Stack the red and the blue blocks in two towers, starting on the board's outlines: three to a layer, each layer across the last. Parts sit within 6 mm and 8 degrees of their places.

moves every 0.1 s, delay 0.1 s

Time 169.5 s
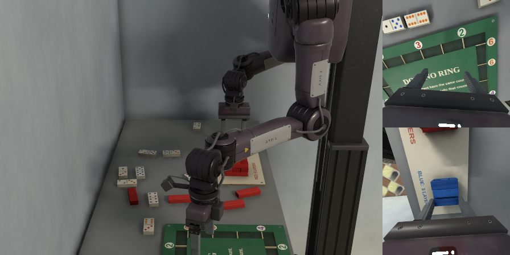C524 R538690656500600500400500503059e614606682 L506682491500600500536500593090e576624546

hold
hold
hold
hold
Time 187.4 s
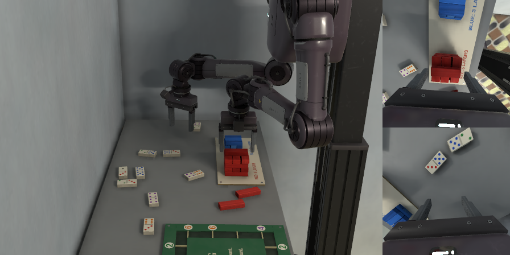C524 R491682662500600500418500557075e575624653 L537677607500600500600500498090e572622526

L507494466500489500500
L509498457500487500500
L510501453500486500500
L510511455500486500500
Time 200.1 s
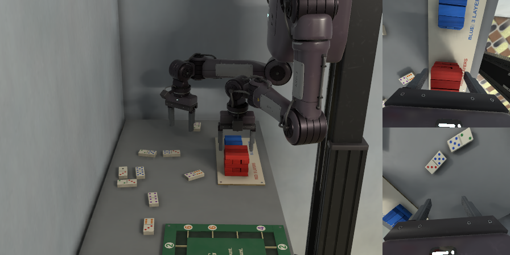C524 R491682662500600500418500557075e575624653 L537681615500600500600500497090e571623535

L495487496
L488483492
L475486486
L462492480
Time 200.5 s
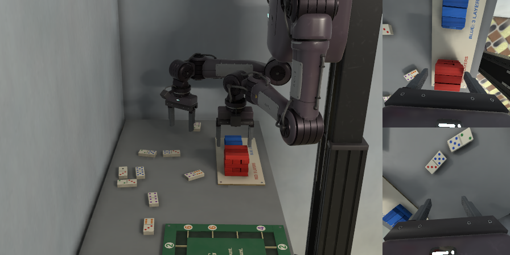C524 R491682662500600500418500557075e575624653 L534676614500600500600500497090e568623534

L452497475
L447500473
L445502472
L446503472
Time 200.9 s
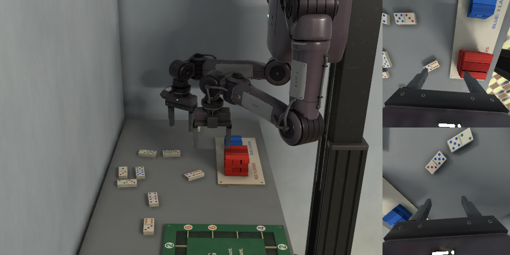C524 R491682662500600500418500557075e575624653 L510674602501600500600499497090e568624538

L454504475500499501500
L464504481
L477502488
L489500494
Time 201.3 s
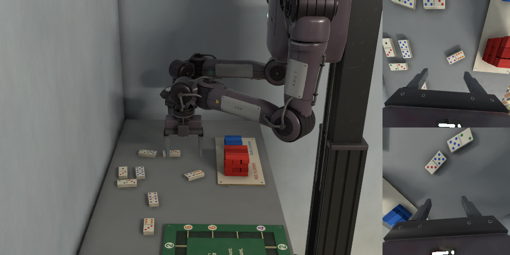C524 R491682662500600500418500557075e575624653 L492676594501600501600499498090e565624543

L497500498
L500500499
hold
hold
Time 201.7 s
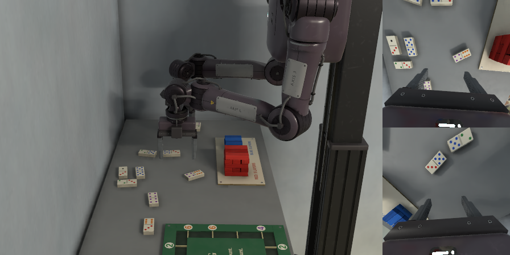C524 R491682662500600500418500557075e575624653 L489676592500600501600500498090e564623544

hold
hold
hold
hold
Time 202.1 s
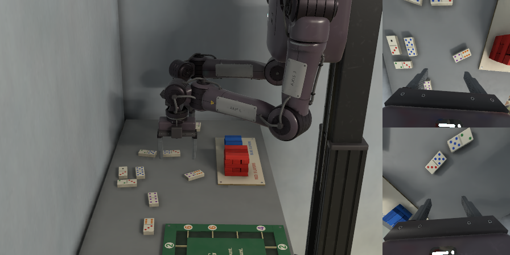C524 R491682662500600500418500557075e575624653 L489676592500600500600500498090e564623544

hold
hold
hold
hold
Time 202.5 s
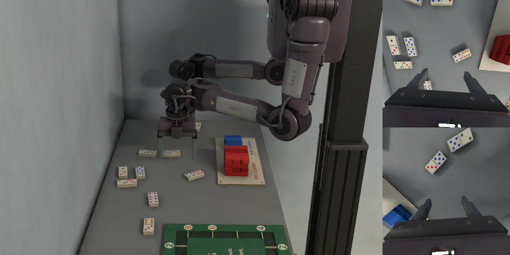C524 R491682662500600500418500557075e575624653 L489676592500600500600500498090e564623544

done
